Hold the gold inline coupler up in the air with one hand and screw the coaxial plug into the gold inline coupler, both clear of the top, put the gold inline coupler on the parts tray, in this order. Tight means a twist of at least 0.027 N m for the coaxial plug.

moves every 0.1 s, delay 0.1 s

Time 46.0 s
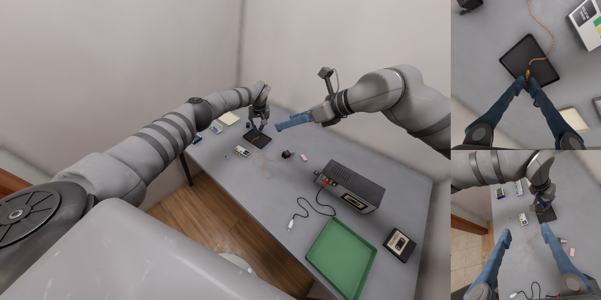C548 R553586361456574551579505561070e632558264 L545646417513598518401512507006e481569345

hold
L500502500
hold
hold
hold
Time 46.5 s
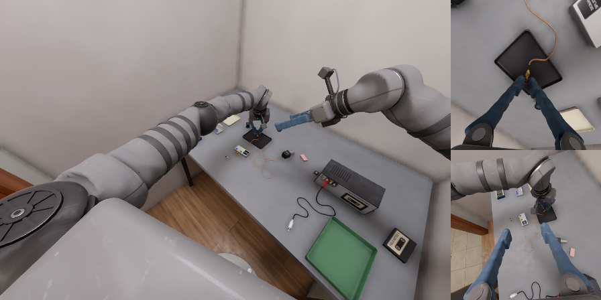C548 R553586361456574551579505561070e632558264 L545648417513597519401511508006e481570345

L500506500
L500511500
L500514500
L500513500
L500511500
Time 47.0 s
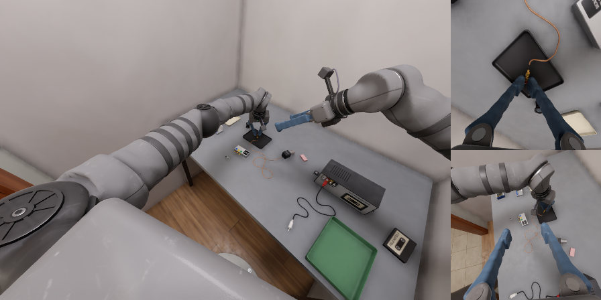C548 R553586361456574551579505561070e632558264 L545652417513597519401511508006e483572343

L501507500500500500510
L501503500500500500508
L500501500
hold
hold
